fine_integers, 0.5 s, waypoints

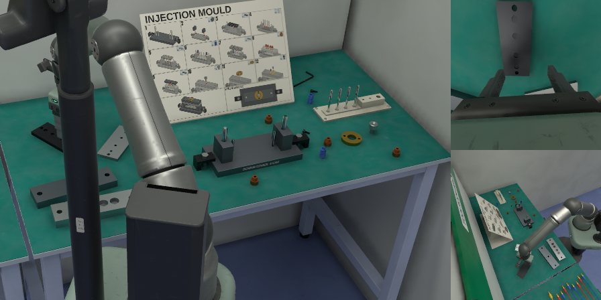R 537 365 54, 0 0 -100, 92 -40 0, 78. Base. Camera -941 -138 1173, 79 6 -61, 12 -99 7
53682,36455,5434,-26252,-17239,32,7795,0,0,0

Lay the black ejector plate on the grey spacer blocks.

53674,40985,4178,-27180,-15813,-67,7795,3,-6,1
